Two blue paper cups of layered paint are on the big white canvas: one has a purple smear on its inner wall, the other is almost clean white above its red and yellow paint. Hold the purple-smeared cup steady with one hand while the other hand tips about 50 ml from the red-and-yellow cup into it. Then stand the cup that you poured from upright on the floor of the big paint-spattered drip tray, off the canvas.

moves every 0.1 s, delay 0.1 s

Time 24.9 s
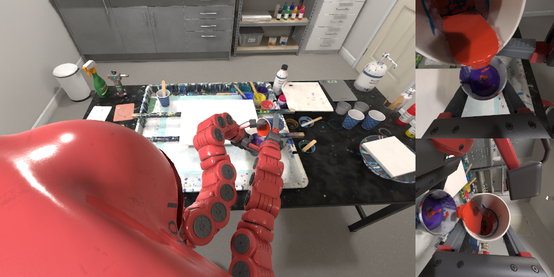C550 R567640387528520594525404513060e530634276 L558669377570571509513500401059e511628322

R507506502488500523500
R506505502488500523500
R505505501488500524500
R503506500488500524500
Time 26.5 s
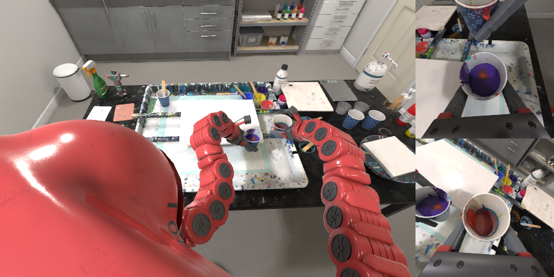C550 R579656393482570569588480543060e581603295 L552669384568571518525500403059e509628323

R515551489497523511500e502510497 L463497548501477500500
R512558485498524508500 L462496549500476500500
R511559484499525507500 L462497549500476500500
R510559484499523506500 L462497548500476500500
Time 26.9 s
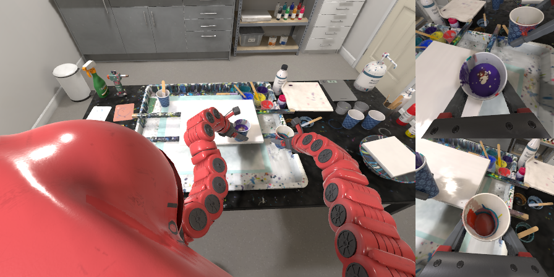C550 R583671390489570570597494522060e583605296 L541669399562571533547500412059e505628327

R509556485499521505500 L461497549501475500500
R506548488499515503500 L461497548501475500500
R504539492500510502500 L462497548501475500500
R501530495 L462497548501476500500
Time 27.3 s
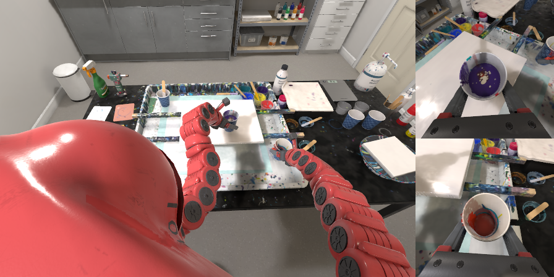C550 R586688387499571571600500502060e580611296 L530669414552571548568500427059e500627332

R501521496 L462497547501476500500
R501511497500501499500 L465501543501478500500
L468504536501481500500
L478510525501486500500
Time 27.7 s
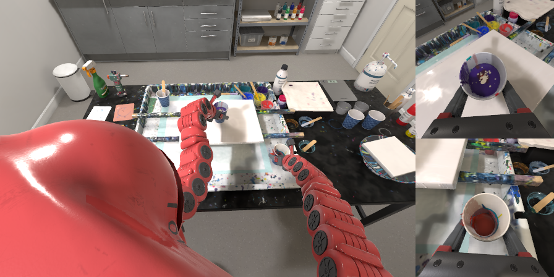C550 R586696386501571570600501499061e577621295 L519669429539571559584500445059e494627338

L487515514
R500498498 L494517506
L497514502
L498508500
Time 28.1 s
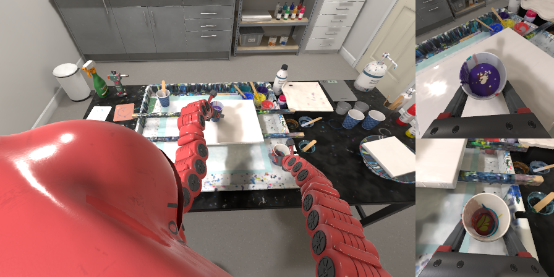C550 R587696386501571570600500498060e576621295 L514674434533571563588500453059e491628341

hold
hold
hold
L501499498
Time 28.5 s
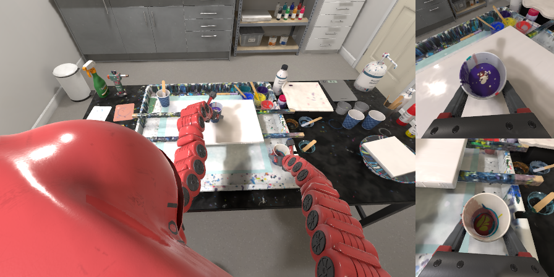C550 R587696386501571570600500498060e576622295 L514676434533570563589500454059e490629341

hold
hold
hold
hold
